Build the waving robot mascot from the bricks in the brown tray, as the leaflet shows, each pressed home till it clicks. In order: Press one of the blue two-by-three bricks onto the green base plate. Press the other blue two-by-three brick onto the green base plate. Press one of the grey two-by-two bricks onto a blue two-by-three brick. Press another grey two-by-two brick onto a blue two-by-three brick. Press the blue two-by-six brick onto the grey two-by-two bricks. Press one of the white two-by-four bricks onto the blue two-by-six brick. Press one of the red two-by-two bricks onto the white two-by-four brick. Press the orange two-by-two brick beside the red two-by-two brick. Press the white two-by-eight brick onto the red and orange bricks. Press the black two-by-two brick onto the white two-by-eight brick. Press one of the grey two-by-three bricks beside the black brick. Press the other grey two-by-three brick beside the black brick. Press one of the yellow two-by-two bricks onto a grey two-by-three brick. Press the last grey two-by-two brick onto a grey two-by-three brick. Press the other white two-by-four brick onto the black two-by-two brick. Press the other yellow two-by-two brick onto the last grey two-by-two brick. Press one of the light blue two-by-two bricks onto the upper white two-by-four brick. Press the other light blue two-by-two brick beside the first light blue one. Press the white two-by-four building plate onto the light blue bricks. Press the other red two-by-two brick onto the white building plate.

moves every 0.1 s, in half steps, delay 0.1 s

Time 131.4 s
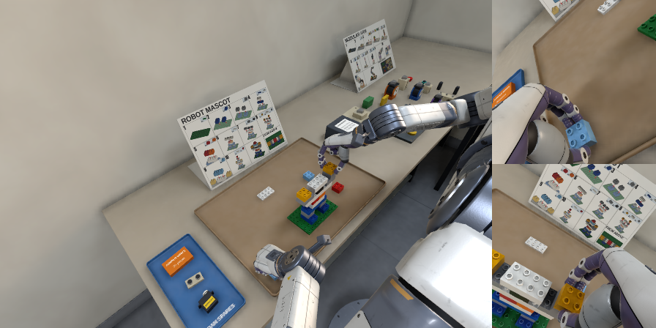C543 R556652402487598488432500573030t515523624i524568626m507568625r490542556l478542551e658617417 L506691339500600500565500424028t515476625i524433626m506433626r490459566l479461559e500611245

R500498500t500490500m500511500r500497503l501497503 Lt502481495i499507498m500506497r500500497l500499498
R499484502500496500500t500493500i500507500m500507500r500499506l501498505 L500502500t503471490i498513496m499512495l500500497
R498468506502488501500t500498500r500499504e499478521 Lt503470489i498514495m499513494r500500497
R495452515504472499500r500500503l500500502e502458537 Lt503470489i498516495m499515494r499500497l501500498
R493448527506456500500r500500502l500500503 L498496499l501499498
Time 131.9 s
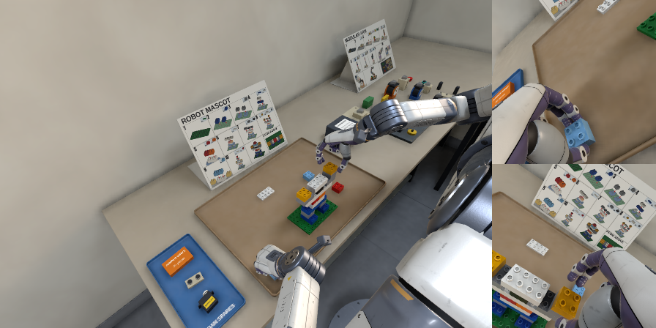C543 R555648403488599488428499569049t515514624i524579625m507579625r490540561l479539556e657616418 L506692339500600500565500424026t515474624i523433625m506433625r491459563l479461557e501612246

R487472542507448498500r500500502 L499474502r500500497l501499498
R484506556505448498500r500500502l500500503 L502446505l500500498
R484536558504448499500r500500502 L508412520r500499497l500500498
R485550554506446502500r500500502 L515388535
R488558547506446502500 L526382554500498500500r500499497l500499498e479506541
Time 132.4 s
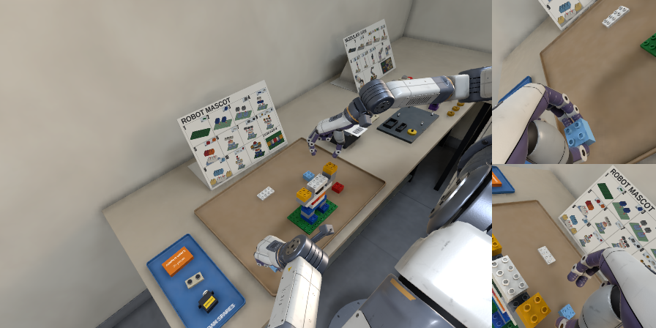C543 R552647414494599490405498532049t515515624i524579625m507579625r490540564l478539559e660603427 L507679341500600500565500424025t515474624i523433625m506433625r490459559l479460553e499609245

R488562545506448500500r500500501 L538390566e487530567
R490566541506448500500 L549404579e498550595
R489566538506448500500 L556416588r499499499l500499499e509560618
R491566537508448501500 L564426595500498500500e521562639
R490568535508446501500 L569436599e532556651
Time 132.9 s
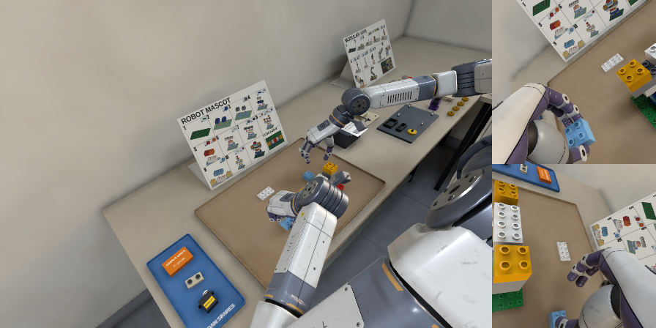C543 R550662424498600493401497487049t515515624i524579625m507579625r490540566l478539559e656600430 L518654359500600500566500424025t515474624i523433625m506433625r490458557l478459551e497617263

R491570531506446500500 L574448602e543546655
R492568529506448500500 L577462601e549532649
R494562523506452500500 L571482593500498500500e551520626
R496554518506458500500 L563500580e550512598
R497542509504472501500 L543520551e536508555
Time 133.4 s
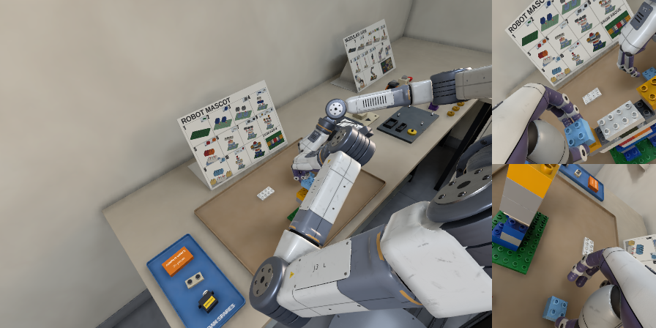C543 R548679432500600498416499446049t515515624i524579625m507579625r490540566l478539559e642605429 L536645383500600500567500426025t515474624i523433625m506433625r490458556l478458551e507627299

R499528504504484501500 L524528528
R499514502 L507522509
R500504500
R500502500
hold
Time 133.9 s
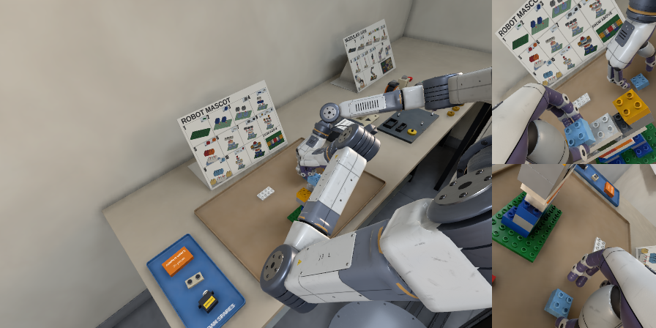C543 R548684433500600500422500438049t515515624i524579625m507579625r490540566l478539559e637607427 L541649389500600500567500426025t515474624i523433625m506433625r490458556l478458551e512629306

hold
L500506500
L501512498
L499514497500502500500
L498510499
L497506503
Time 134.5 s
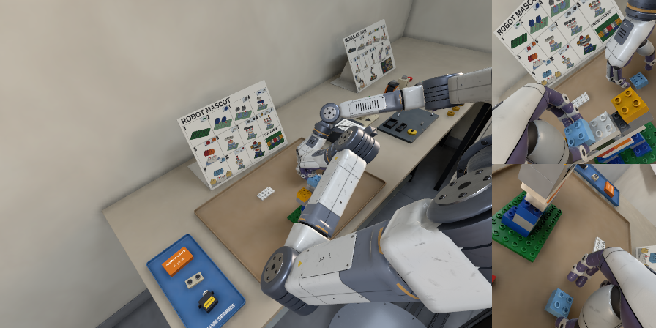C543 R548684433500600500421500438049t515515624i524579625m507579625r490540566l478539559e637607427 L541651389500600500567500425025t515474624i523433625m506433625r490458556l478458551e512629304

L500504506
L501504503
L503504497
L500504494
L498504495
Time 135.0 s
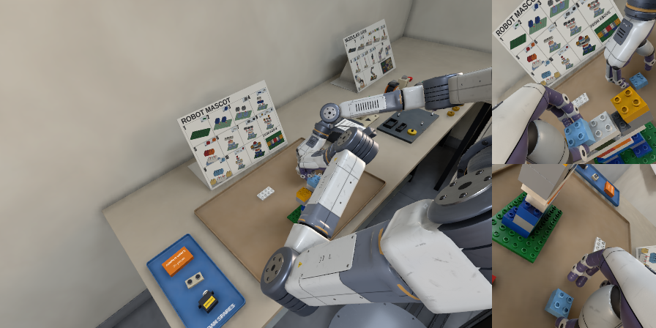C543 R548684433500600500421500438049t515515624i524579625m507579625r490540566l478539559e637607427 L541651389500600501566500425025t515474624i523433625m506433625r490458556l478458551e512629304

L496504501
L498504506
L499508504
L501514498
L501518496
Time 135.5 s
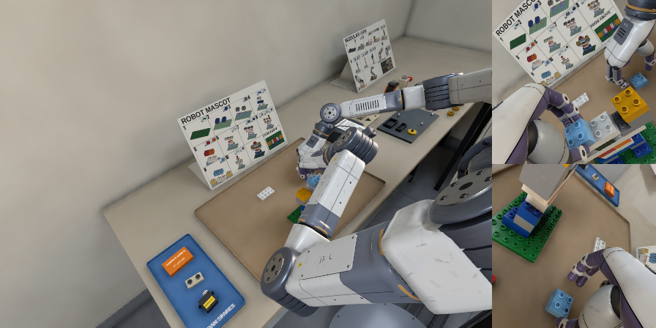C543 R548684433500600500421500438049t515515624i524579625m507579625r490540566l478539559e637607427 L541651389500600501566500425025t515474624i523433625m506433625r490458556l478458551e512629304

L501522498
hold
hold
hold
L501516498
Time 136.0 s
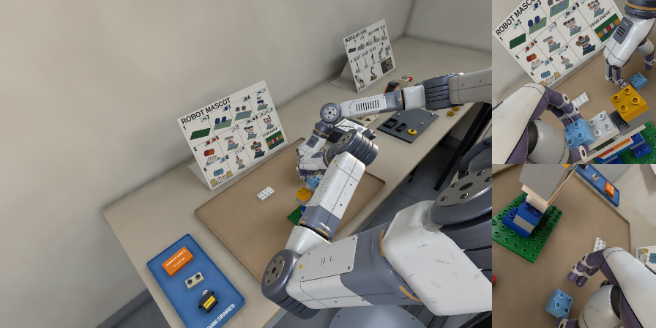C543 R548684433500600500421500438049t515515624i524579625m507579625r490540566l478539559e637607427 L541652389500600501566501425025t515474624i523433625m506433625r490458556l478458551e513629304

hold
R499514502t500512500i500488500m500489500 L501512498t501484496i499508498m500507498
R501542504 L501506498t500501500i500501500m500501500
R501552504t500512500i500487500m500488500 L501502498t500502500i500498500m500498500
R499536504t500510500i500494500m500490500 L501500498t500504500i500496500m500496500
R499514502t501503499i500497499m500498499 Lt500509500i500491500m500491500r500501502l500501501
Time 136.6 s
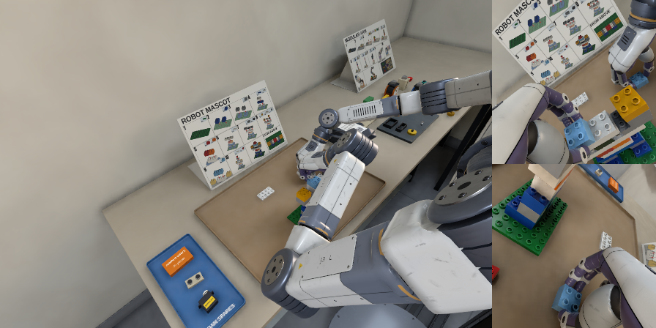C543 R548691433500600500421500438028t515524625i524568626m507568625r490540566l478539559e635610425 L541652389500600501566500425030t515476624i523431625m506431625r490458556l478458551e513629304

R502504501t502515495i499493497m499495497r500501498l501500499 Li500491500m500490500r500501504l500501504
Rt503527491i498488496m499490495r500500497l501500497 L497486501t500505500i500495500m500495500l500501503
Rt503530490i498486496m499487495 L492464504r500501507l501501505
Rt503529490i498485496m499487495r500500497 L471448509503500497500t500499500r500501505
Rm499486495r500500497l500500498 L436448513504500495500r500501505l500500503e461474497
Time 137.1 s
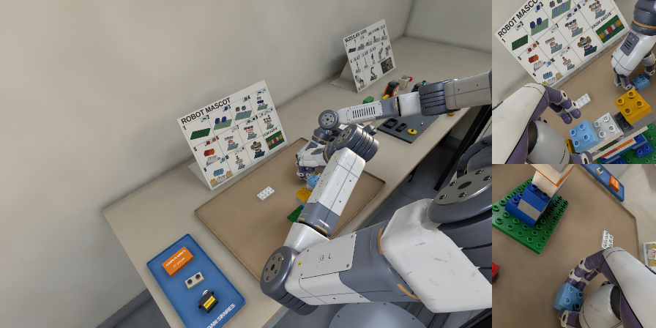C543 R548692433500600500421500438026t515526624i524567625m506567625r491540563l479539557e634611425 L540648389500600501566500425045t515484624i523423625m506423625r490459563l478460556e512629305

R500492500500502500500i498484495l501501498 L404472519505500493500l500500502e449470478
R498476499500506500500r500500497l501501498 L390508523507500492500e453476460
R496452499501520498500l500501498 L388542522507500492500e463484449
R493428495501536498500r499501497l500500498 L393562522507500492500e473488450
R491414488500548500500 L402572520506500494500l501501501e482492460
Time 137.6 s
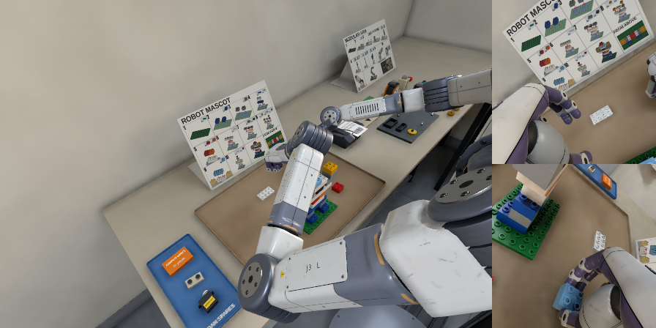C543 R547685433501600500416501445026t515526624i524567625m506567625r491540559l479540553e637609426 L516647394507600505566499425045t515483624i523423625m506423625r490460566l478460559e502623299

R488410481499552502500l500501498 L406582520508500494500
R486412474497554501500 L418588516508500494500
R486416467498554499500r500501499 L437590512506500494500
R489418460498554499500 L461578508506500496500
R491422454500554500500 L482558504
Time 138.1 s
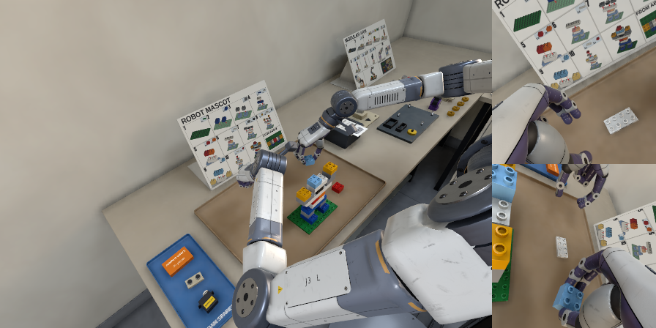C543 R544664427500600500401501487026t515526624i524567625m506567625r490541557l478541551e648600431 L497668399512599510566499425044t515483624i523423625m506423625r490460566l479461559e500623292

R495426449500554500500r500502499l500501499 L496538501503500499500
R497428442500556500500
R501434437498556499500
R505444432498554499500
R510458425500554500500
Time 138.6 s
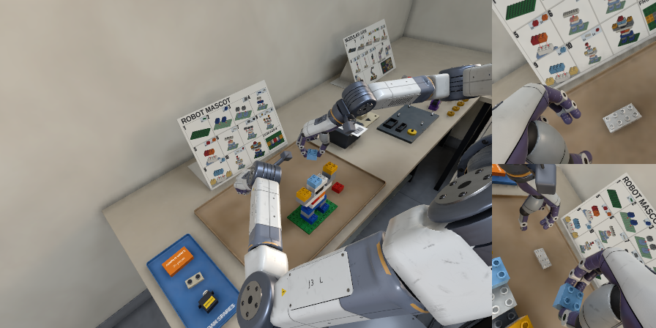C543 R544646414500600499405500533026t515526624i524567625m506567625r490543556l478542550e647603430 L495674399513598511566500425044t515483624i523423625m506423625r490460566l479461559e502624291

R514474418501554498500e440544472
R517500423501552498500e441548464
R514528441501548498500e453550460
R509544463499536497500e473542461
R505542480499522497500e488528473
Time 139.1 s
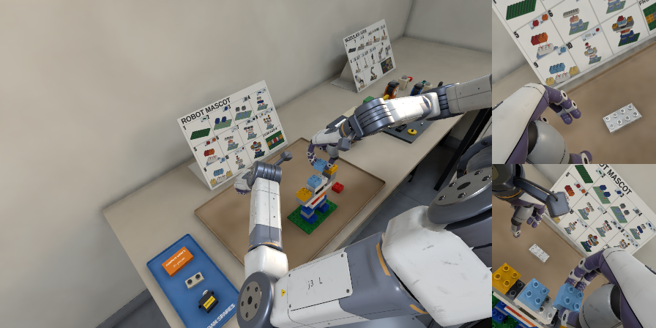C543 R547644397499600500428500569026t515526624i524567625m506567625r490543556l478542550e636613423 L495674399513598511566500425044t515483624i523423625m506423625r490460566l479461559e502624291

R503528492
L500502500
R500504500
R500500500500500500500
hold
R500500500
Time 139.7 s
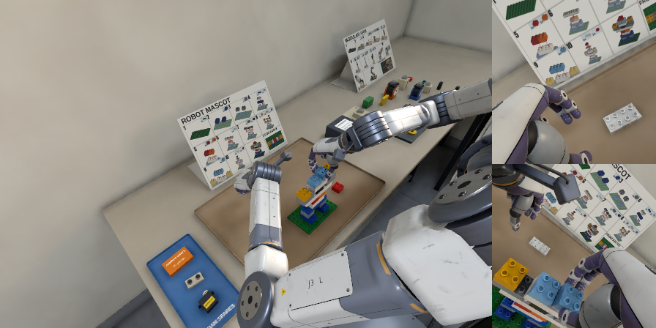C543 R547649395500600499433500574026t515526624i524567625m506567625r490543556l478542550e635617419 L495674399513598511566500425044t515483624i523423625m506423625r490460566l479461559e502624291

Rt502529490 Lt500503501i499496501m500505498
Lt500512502i497486502m499517489
Lt500522500i495479500m499529471
Lt500525498i494478498m500526460
Lt500518497i494484496m501515462
Lm501505481
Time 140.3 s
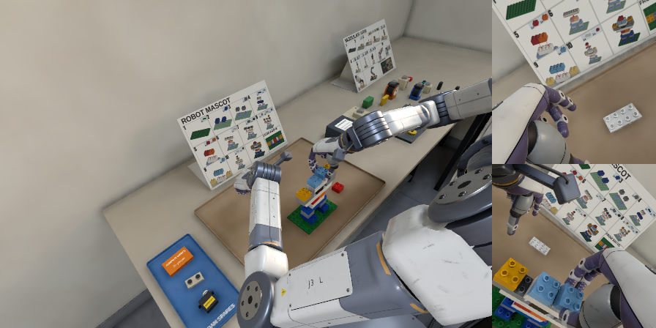C543 R547649395500600499433500574026t514526624i524567625m506567625r490543556l478542550e635617419 L495674399513598511566500425060t515503625i519403626m505452597r490460566l479461559e502624291

Lm500502493
Li500499500m500501497
hold
hold
R498504499500502500500 Lt500489501i500512502
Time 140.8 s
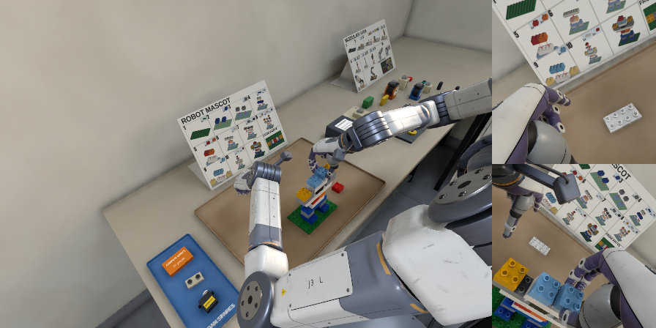C543 R547649395500600499433500574026t514526624i524567625m506567625r490543556l478542550e635617419 L495674399513598511566500425071t515512623i515394623m506457575r490460566l479461559e502624291

R494508498500504500500 Lt501484500
R495512496500504500500 Lt501485498i500513501
R498510495 Lt500489493i500512492
R503506497 Lt501488485i500512488
R507506498 Lt501490485i501511483
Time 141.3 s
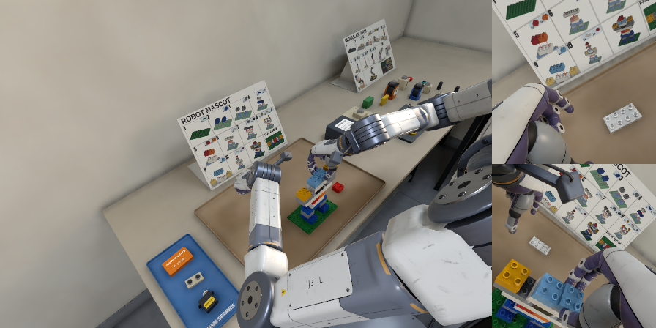C543 R546650395500600499434500575026t514526624i524566625m506567625r490543556l478542550e634618418 L495674399513598511566500425045t516494622i515411624m506457575r490460566l479461559e502624291

R504506501 Lt500495495i500504496
R497504503 Lt500490494i501509494m500500498r500499498l500499499
R495504502 Lt499500500i500500499m500500499r500499500l500499500
R496502499 Lt500494498i501507496m500500498r500500498l500500499
R501502496 Lt501488495i502512493m500500497r500500497l500500497
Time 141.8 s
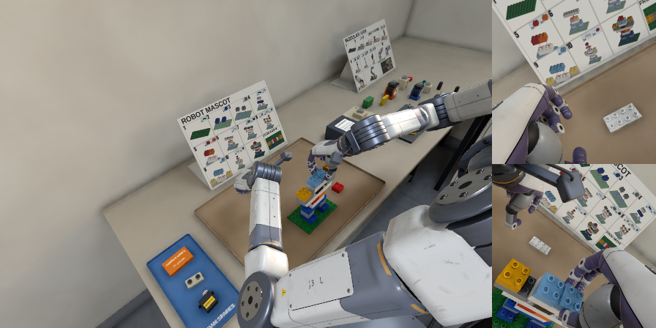C543 R546651395500600499434500575026t514526624i524566625m506567625r490543556l478542550e634618418 L495674399513598511566500425024t516480608i516426610m506457574r490459565l479460559e502624291

R505504498 Lt500501498i500499498m500500501r500500501l500501501
R504508499 Lt500505499r500500502
R502514501 Lr500500502l500500502
R499518502 Lr500500501
R499522502
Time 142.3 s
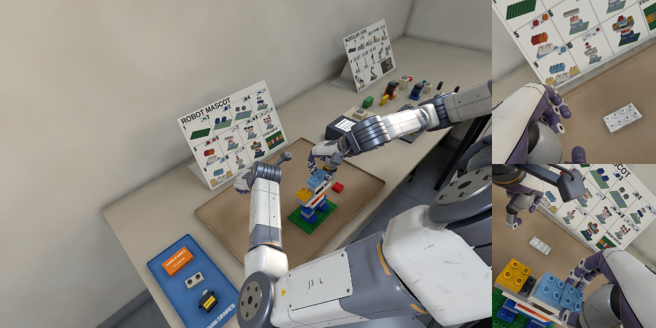C543 R546651394499600500434500575026t514526624i524566625m506567625r490543556l478542550e634618418 L495674399513598511566500425026t516482606i516424607m506457574r490460566l478461560e502624291

Ll501500500
R502516501
hold
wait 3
L499502504
hold
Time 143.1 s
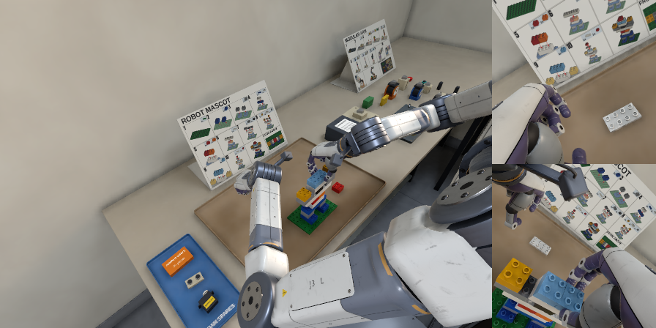C543 R546652394499600500434500575025t514526624i524566625m506567624r490543556l478542550e634619417 L495674399513598511566500425027t516483606i516423607m506457574r490460566l479461559e502624291

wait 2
R502508501t503522493i498488497m500490497
R502502501t501508498i499496499m500497499
R500500500t500499500i500501500m500501500
R500500500t500497500i500503500m500503500
R502500501t500495500i500505500m500505500
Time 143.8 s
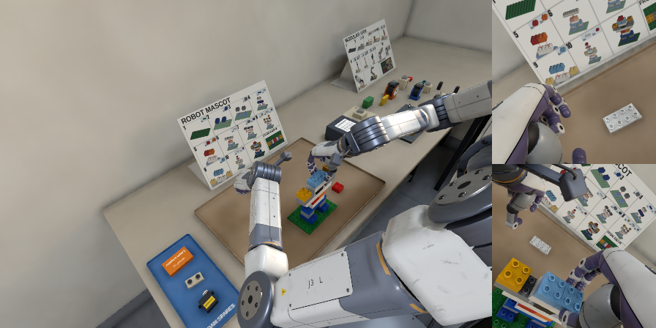C543 R546651394500600500434500575028t514525624i523567625m506568625r490543556l478542550e634619417 L495674399513598511566500425027t516483606i516423607m506457574r490460566l479461559e502624292

R503496503t501489500i500512500m500512500r500498504l500498503
R508480507t501491500i500509500m500509500
R519460517t501495500m500505500r500498507l501498506 L501502504
R545454541r500500504l501499503e545466535 L508506520
R569464563500498500500r500500504 L520514539
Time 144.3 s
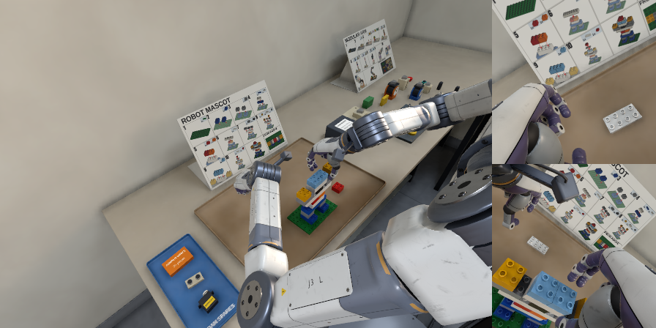C543 R548648396500600500434500575049t515515624i523578625m506579625r490541560l478540554e635617419 L495674400513598511566500425027t516483606i516423607m506457574r490460566l479461559e502624292

R583498576l500500502 L532534564
R581536571r500500502l500500503 L540552578e540508580
R566574559500498500500r500500502l500500502 L534556565
R548596544l500500502 L520546541
R531614528500498500500r500499501 L507530515
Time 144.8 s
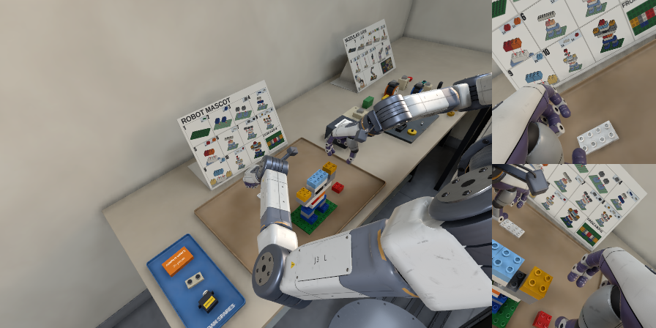C543 R566650412500600500433500575049t515515624i523579625m506579625r490541565l478540558e660607424 L502683414514598511566499425027t516483606i516423607m506457574r490460566l479461559e509626307

R520618516500498500500r500499501e526514480
R512614508e509520480 L500502500
R507598505e500524481
R504572501
R502550501
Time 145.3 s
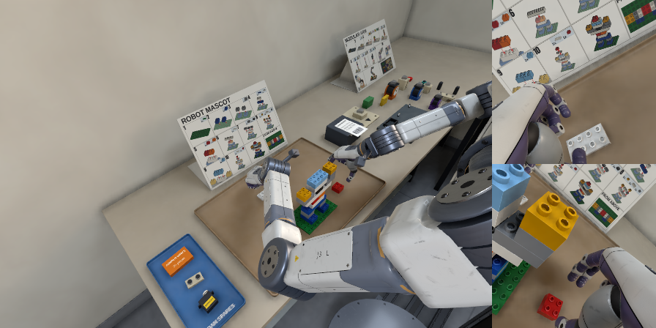C543 R571677416500600499432500574049t515515624i523579625m506579625r490540566l478540559e667611419 L503686416513598511566500425027t516483606i516423607m506457574r490460566l479461559e511627309

R500526500
hold
hold
hold
hold
hold
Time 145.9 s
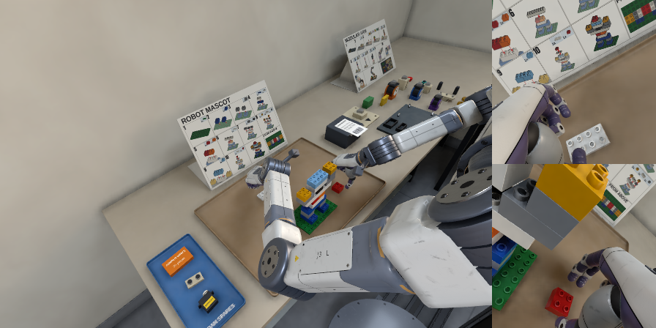C543 R571684416500600500432500574049t515515624i523579625m506579625r490540566l478540559e667613417 L503686416513598511566500425027t516483606i516423607m506457574r490460566l479461559e511627309

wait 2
R500500500500498500500 L501522498
L503544499
L503554499
L502544501
L500530500
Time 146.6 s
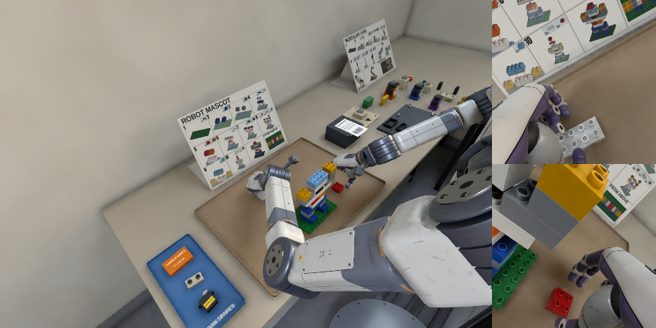C543 R571684416500600500432500573049t515515624i523579625m506579625r490540566l478540559e667613417 L504694416514598511566500425027t516483606i516423607m506457574r490460566l479461559e514628310

L500518500
L500508500
hold
hold
Lt501495500i501505500
hold
